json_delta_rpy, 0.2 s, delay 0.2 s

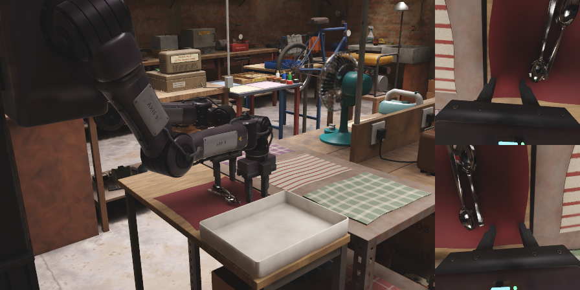R 559 -75 13, 0 0 -100, 100 0 0, 48. L 565 85 14, 0 -1 -100, -100 1 0, 48. Base. Camera -176 -902 526, 56 77 -30, 80 -59 -3

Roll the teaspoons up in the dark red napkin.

{"right": {"position": {"x": 0.4, "y": 0.0, "z": -1.3}}, "left": {"position": {"x": -0.2, "y": 0.2, "z": -0.9}}}
